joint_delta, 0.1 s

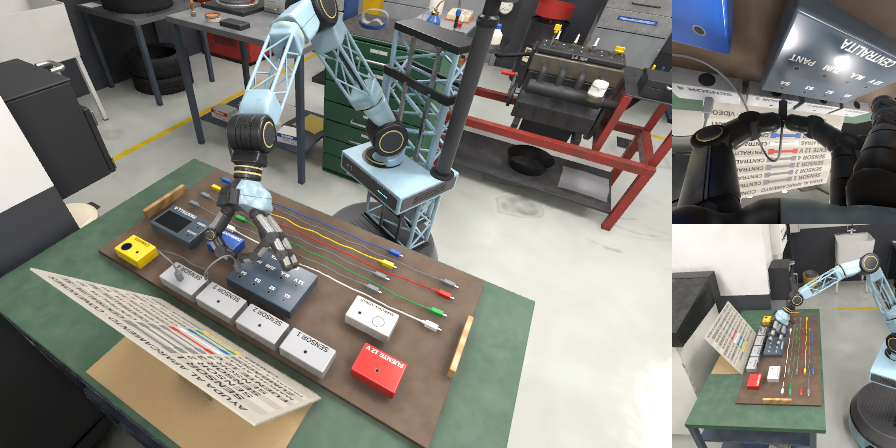R joints 24 32 60 99 -20 24 -98, 788 350 92, 44 52 -73, -72 69 6, 4, tips 0 -16 158, 30 116 164, 0 11 160, -30 116 164. Torso joints 241. Base. Camera 933 887 704, -44 -58 -68, -82 56 5

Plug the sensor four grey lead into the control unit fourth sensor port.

R496490489517490471503496t500504498i500500500m500495497r500501499 B500500500
